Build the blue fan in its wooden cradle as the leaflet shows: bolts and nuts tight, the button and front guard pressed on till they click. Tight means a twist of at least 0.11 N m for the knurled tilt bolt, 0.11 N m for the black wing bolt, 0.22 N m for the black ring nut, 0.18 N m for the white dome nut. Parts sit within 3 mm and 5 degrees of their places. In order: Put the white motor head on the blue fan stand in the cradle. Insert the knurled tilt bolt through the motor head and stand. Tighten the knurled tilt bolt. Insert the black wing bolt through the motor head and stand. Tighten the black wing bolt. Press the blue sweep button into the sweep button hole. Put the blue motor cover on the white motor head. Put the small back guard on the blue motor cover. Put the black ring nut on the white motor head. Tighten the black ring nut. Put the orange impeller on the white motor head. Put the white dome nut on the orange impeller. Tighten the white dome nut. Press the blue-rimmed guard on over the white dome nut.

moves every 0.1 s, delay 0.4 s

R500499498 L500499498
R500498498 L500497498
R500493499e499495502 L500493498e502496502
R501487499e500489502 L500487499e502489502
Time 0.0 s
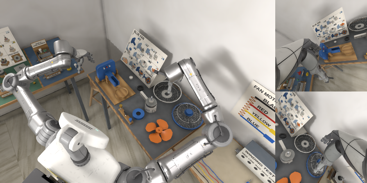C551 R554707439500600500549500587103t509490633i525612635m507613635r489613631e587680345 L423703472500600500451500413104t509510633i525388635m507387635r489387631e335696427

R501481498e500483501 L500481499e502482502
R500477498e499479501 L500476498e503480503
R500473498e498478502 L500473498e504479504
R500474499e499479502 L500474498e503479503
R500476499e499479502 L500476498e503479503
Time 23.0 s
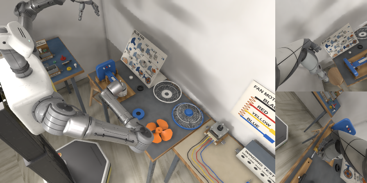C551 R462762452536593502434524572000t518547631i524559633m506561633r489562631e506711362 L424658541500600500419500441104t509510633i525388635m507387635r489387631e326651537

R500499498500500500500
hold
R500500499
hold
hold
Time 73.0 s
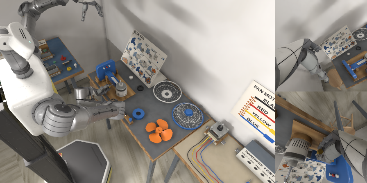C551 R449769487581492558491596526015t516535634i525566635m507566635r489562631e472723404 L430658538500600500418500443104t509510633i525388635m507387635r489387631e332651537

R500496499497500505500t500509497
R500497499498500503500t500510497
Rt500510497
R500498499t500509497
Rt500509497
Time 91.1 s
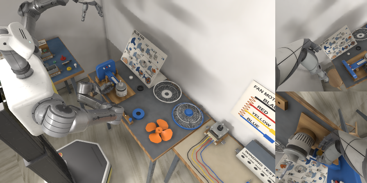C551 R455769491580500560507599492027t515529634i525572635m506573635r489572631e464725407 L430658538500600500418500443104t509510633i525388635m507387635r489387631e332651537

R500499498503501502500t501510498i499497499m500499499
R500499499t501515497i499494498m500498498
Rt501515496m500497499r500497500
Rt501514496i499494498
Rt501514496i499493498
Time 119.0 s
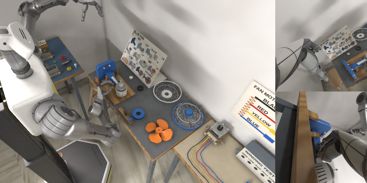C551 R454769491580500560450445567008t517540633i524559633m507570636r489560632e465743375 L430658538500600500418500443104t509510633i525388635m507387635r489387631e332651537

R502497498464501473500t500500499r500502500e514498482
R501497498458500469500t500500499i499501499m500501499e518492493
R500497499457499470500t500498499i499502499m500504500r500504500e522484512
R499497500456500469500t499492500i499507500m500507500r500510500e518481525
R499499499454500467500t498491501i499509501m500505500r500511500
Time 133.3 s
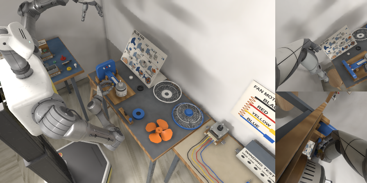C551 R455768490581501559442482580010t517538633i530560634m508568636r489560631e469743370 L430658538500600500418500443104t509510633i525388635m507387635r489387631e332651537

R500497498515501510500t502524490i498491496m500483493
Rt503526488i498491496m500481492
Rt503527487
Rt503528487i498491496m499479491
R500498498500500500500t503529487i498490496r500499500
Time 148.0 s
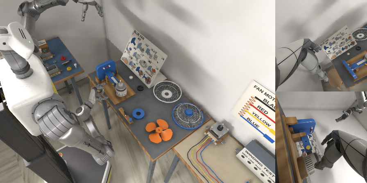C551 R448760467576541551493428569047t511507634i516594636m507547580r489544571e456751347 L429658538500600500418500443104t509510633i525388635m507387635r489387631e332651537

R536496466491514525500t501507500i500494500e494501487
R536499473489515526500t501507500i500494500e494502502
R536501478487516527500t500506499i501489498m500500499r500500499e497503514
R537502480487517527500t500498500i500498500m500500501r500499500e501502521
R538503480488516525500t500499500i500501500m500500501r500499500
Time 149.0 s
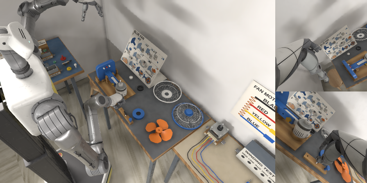C551 R477759437511599507575487564018t514525634i517572635m507547581r489543571e453752339 L430658539500600500418500443104t509510633i525388635m507387635r489387631e332651537

hold
Rt500499500
hold
R501499499
R500500499
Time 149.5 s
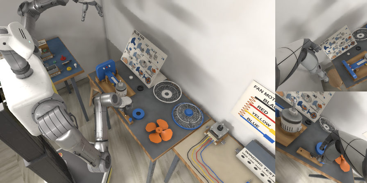C551 R484760432499600501581500559013t515529634i516572635m507547580r489544571e454752340 L429658538500600500418500443104t509510633i525388635m507387635r489387631e332651537

R500507499
R500516500499501499500
R500524500e496501493
R499527500500502500500e495501492
R500522499500502500500
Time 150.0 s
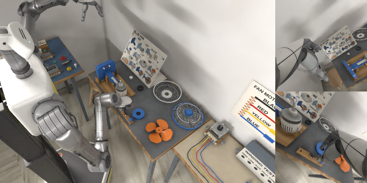C551 R484761433500600501581500559014t515529634i516572635m507547581r489544571e454752340 L430658538500600500418500443104t509510633i525388635m507387635r489387631e332651537

R500514499
R500507499
hold
hold
Rt500501500i500499500
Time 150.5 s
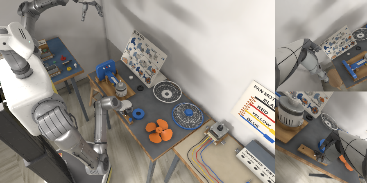C551 R484772433500600500582500557014t515529634i516572635m507547581r489544571e451753337 L430658538500600500418500443104t509510633i525388635m507387635r489387631e332651537

Rt500504500i500496500
hold
Rt500504500i500496500
Rt501503500i501495500
Rt500503500
Rt500503500i500495500
Rt500503500i500496500
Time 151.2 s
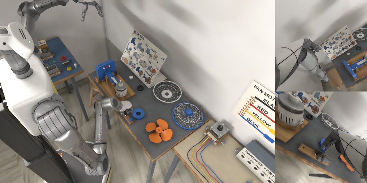C551 R484773433500600500582500557009t516532634i516569635m507547581r489544571e451753337 L430658538500600500418500443104t509510633i525388635m507387635r489387631e332651537

Rt500503500i500495500
Rt501503500i501495500
Rt500501500i500498500
Rt500505499i501495498m500500499r500500499
Rt500507498i501494497m500500497r500500497
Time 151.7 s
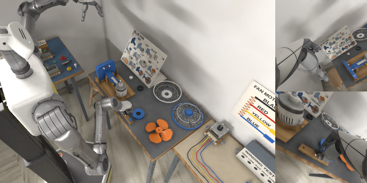C551 R484773433500600500582500557002t516537634i517562636m507547581r489544571e451753337 L430658538500600500418500443104t509510633i525388635m507387635r489387631e332651537

Rt501508498i501493498m500500496
Rt501507498r500500497
Rt500507498m500500497r500500498
Rt500506498
R499499499t500506498r500500499
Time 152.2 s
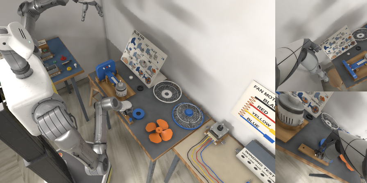C551 R484773433500600500582500557000t517539634i518558635m507547579r489544569e451753337 L430658538500600500418500443104t509510633i525388635m507387635r489387631e332651537

R498491499
R497482501500499499500
R490480509499490495500
R481484517499480490500t500506499i501493498m500500499
R478489518498474486500t500507498i501492497r500501499
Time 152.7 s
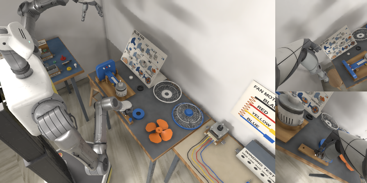C551 R484772433500600500582500557000t517539634i518558635m507547575r489544567e451753337 L430658538500600500418500443104t509510633i525388635m507387635r489387631e332651537

R479493517498472485500t501509498i502491497m500500498r500501498e525491497
R481496515499471485500t501511496i502490496r500501498e527489495
R483496513499471486500t501512496i502489496m500501498r500500498e528487495
R483496512499471486500t501513496i502488496m500501498r500500498e529486496
R483497512499471486500t501514496i502487495m500501497r500501498
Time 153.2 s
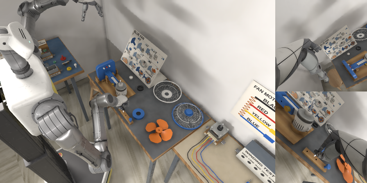C551 R477765440516599499562490578000t517539634i518558635m507547574r489544566e459750339 L429658538500600500418500443104t509510633i525388635m507387635r489387631e332651537

R484498512499471486500t501515495i502485494r500501498
R484497512498471486500t501516494i502483493m500500498
R484497513498471485500t502517494m500500498r500501498
R483498514499471486500t502517494
R481499517499471486500t502517494e532477516
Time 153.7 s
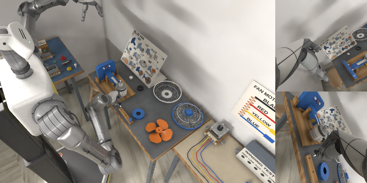C551 R469763448540591511512483598000t517541634i518558636m507548571r489546563e473743338 L430658538500600500418500443104t509510633i525388635m507387635r489387631e332651537

R478499520498472486500t502517494
R476501523494476483500t502517494
R474502526490482479500t502517494m500500499
R476503525488486475500t502517494
R479503521488487474500t502517494
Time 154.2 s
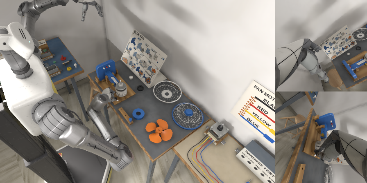C551 R460761457553579532459491591000t517541634i518557635m507548568r489547560e487734345 L430658538500600500418500443104t509510633i525388635m507387635r489387631e332651537

R482504516487488474500t502517494
R484505514487488474500t502517494
R485505514487488473500t502517494
R486506514487488473500t502517494
R486506514487488474500t501517494
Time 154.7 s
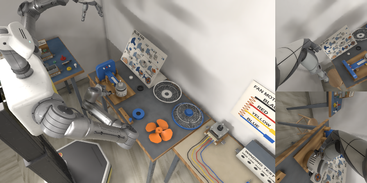C551 R450763470571560537438529573000t517541634i518557635m507548568r489547560e488727374 L429658539500600500418500443104t509510633i525388635m507387635r489387631e332651537

R486506514487488474500t501517494e481483544
R486506515487488474500t501517494
R486506516487488474500t501517494e472492534
R484507518487488474500t501517494e464507521
R484507520488489475500t501517494e461517511
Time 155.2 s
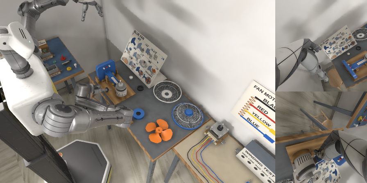C551 R443765478585530543450572549000t517541634i518557635m507548568r489547560e480720399 L430658538500600500418500443104t509510633i525388635m507387635r489387631e332651537

R491505518492492483500t501517494e470517502
R501503513t501517494e485513495
R505501507t501517494e496507494
Rt501517494e500504497
Rt501517494
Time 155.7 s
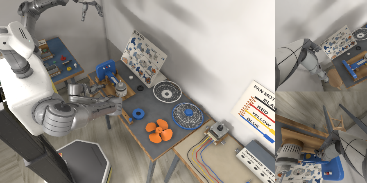C551 R436768489582501557483596522000t517541634i518557635m507548568r489547560e464723409 L429658538500600500418500443104t509510633i525388635m507387635r489387631e332651537

Rt501517494
Rt501517494
Rt501517494
Rt501517494
R502499500500501500500t501517494
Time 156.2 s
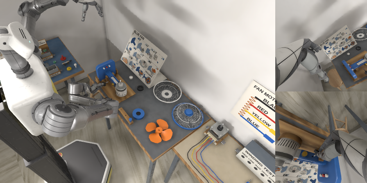C551 R437768492581500559484597521000t517541634i518557635m507548568r489547560e463725408 L430658538500600500418500443104t509510633i525388635m507387635r489387631e332651537

R503498502499502501500t501517494
R504498503499502501500t501517494
R504498503499503502500t501517494
R504499503499503502500t501517494
R504499503t501517494
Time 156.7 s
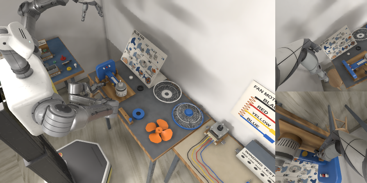C551 R438768492582501558484597520000t517541634i518557635m507548568r489547560e463725408 L430658538500600500418500443104t509510633i525388635m507387635r489387631e332651537

R504499503t501517494
R505499502t501517494
R505499502t501517494
R505499502t501517494
R504498502t501517494
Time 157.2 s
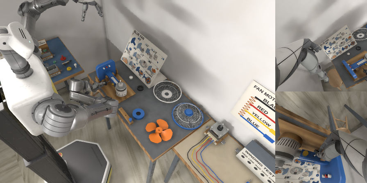C551 R440768494584504555483597520000t517541634i518557635m507548568r489547560e462724409 L430658538500600500418500443104t509510633i525388635m507387635r489387631e332651537

R504499502t501517494
R505499502t501517494
R505499502t501517494
R505499503t501517494
R504499503t501517494
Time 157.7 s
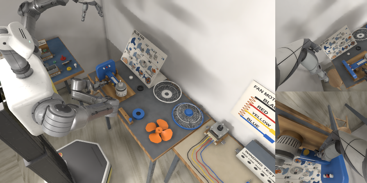C551 R442768496584504555483597520000t517541634i518557635m507548568r489547560e463723409 L430658538500600500418500443104t509510633i525388635m507387635r489387631e332651537

R504499502t501517494
R503499501t501517494
R502499500t502517494
R500499499t502517494
Rt502517494
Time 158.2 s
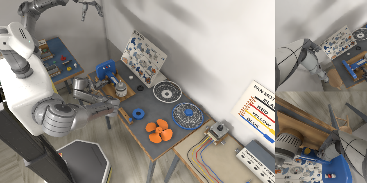C551 R445768498584504555483597520000t517540634i518557635m507548568r489547560e464723409 L430658538500600500418500443104t509510633i525388635m507387635r489387631e332651537

Rt502517494
Rt502517494i503485494
Rt502517494
Rt502517494
Rt502518493
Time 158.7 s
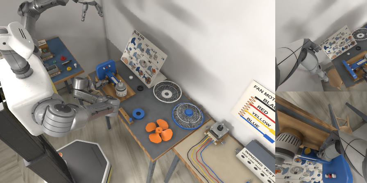C551 R445768498584504555483597520000t517540634i518557635m507548568r489547560e464722409 L430658538500600500418500443104t509510633i525388635m507387635r489387631e332651537

R501499498507500504500t502518493
R501499497517499510500t502518493
R502500497524498513500t502517494i501484493
R502500496526497513500t502515494i501485494
R502500496519497510500t501507498i501493498
